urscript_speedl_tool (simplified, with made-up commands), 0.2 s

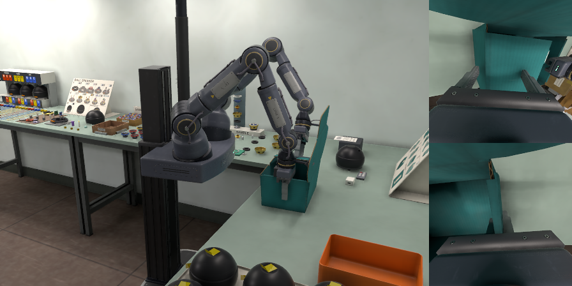R 265 637 1332, 1 100 -1, -39 0 -92, 9. L 356 555 1547, -18 89 -42, -35 -45 -82, 95. Base. Camera 1475, 0 30 95, 100 1 0

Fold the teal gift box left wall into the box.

right: speedl(in_tool([0.000, 0.000, 0.000, 0.00, 0.00, 0.00]), a=5)
right: rq_move(240)
left: speedl(in_tool([0.000, 0.007, 0.030, 0.63, -0.01, -0.01]), a=5)
left: rq_move(34)
set_base([0.000, 0.000, 0.00])
